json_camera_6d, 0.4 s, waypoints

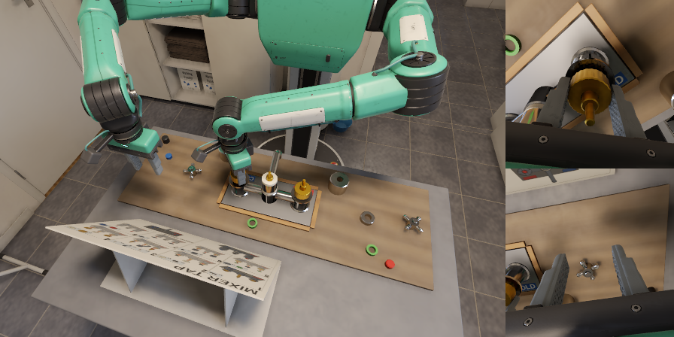R -257 -4 690, 4 59 80, -95 -22 21, 48. L -40 14 779, 5 60 80, -38 -73 57, 42. Base. Camera 730, -4 -59 -80
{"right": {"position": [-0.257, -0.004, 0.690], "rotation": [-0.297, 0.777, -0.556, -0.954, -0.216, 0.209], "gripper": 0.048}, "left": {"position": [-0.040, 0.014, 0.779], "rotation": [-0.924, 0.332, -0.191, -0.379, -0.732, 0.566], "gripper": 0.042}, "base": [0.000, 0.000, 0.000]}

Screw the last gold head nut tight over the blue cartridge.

{"right": {"position": [-0.257, -0.004, 0.690], "rotation": [-0.297, 0.777, -0.555, -0.954, -0.216, 0.208], "gripper": 0.048}, "left": {"position": [-0.040, 0.015, 0.779], "rotation": [-0.845, -0.406, 0.347, 0.532, -0.698, 0.479], "gripper": 0.032}, "base": [0.000, 0.000, 0.000]}
